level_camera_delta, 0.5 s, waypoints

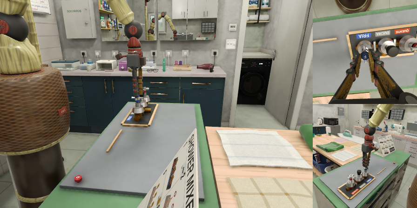R -98 263 938, 1 100 0, 22 0 98, 20. Base. Camera 1307, -1 33 94, 100 2 0

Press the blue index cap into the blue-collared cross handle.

R501505500500500500494 B500500500
